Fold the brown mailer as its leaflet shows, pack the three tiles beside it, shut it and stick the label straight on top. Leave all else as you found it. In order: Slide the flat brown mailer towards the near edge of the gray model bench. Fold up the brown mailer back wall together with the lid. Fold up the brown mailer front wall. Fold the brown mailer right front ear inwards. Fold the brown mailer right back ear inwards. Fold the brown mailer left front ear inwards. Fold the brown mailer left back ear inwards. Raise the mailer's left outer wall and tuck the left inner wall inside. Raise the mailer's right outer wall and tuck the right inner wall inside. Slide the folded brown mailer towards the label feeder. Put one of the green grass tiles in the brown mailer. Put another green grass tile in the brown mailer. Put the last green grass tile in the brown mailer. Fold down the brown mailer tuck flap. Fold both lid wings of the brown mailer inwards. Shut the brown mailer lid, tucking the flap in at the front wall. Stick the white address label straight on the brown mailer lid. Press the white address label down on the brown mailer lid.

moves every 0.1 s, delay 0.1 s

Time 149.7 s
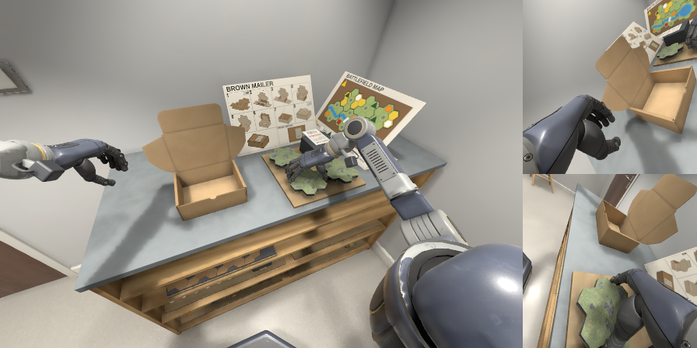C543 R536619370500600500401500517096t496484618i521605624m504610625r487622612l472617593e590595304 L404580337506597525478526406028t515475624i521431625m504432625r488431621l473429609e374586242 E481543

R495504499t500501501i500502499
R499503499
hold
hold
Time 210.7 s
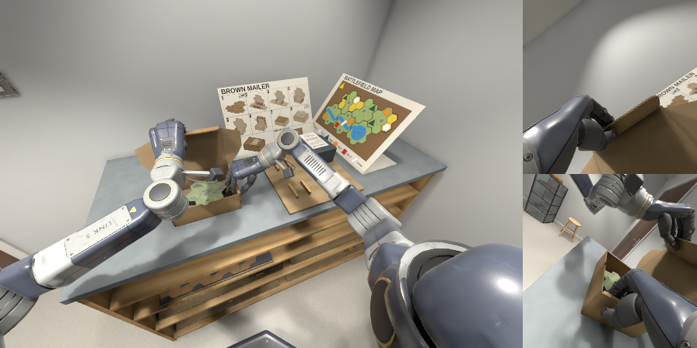C543 R475617356467594492409466476006t515533624i521553625m503555625r487557622l473564609e565601317 L438571369478540589509592461000t515461624i521448626m504448624r487449622l473450609e388586268 E481543

L498523503517499503500
L499519502513500503500
hold
L499508502500500500500m501505498r501507496
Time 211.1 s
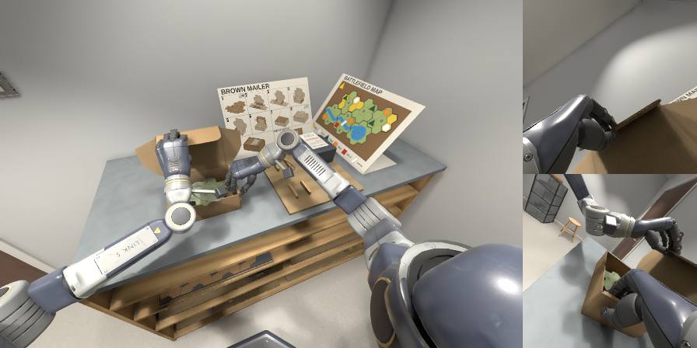C543 R475617356467594492409466476006t515533624i521553625m503555625r487557622l473564609e565601317 L438576369476516596503599484000t515461624i521447626m504446624r487448623l473451609e391596265 E481543

hold
hold
L499507502
R500501499t502511497i500495498m501497499r501496498l500499500 Lt501490497i499507498m500503499r501503499
R500499499t500501500i500499500m500499500r500499500l500500501 Lt500501500i500501500m499500500r500500501
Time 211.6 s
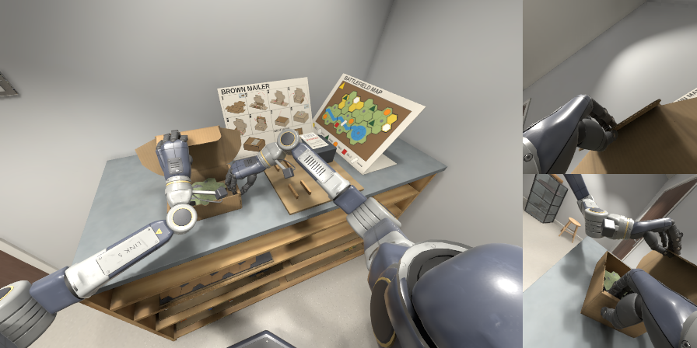C543 R475617356467594492409466476006t515533624i521553625m503555625r487557622l473564609e565601317 L438576369476515596503599486000t515461624i521447626m504446624r487448622l473451609e391596265 E481543

R500493497t500498500i500502500m500502500r500501500l500502500 L500504500496500498500t500502500i500499500m500499500r500499500l500498500
R501483495t500498500i500503500m499503500r500503500l500503500 L501498496494500498500t500503500i500496500m500498500r500498500
R503477495t500497500i500504500m500504500r500504500l500505499e505490504 L501491490492500498500t500503499i500497499m501497499r500496500l500495500
R505477497499502500500t501493500i500514501m500509500r500510500l500508500e506489505 L501486485490500497500t500507500i500491499m500492500r500492499l499488501
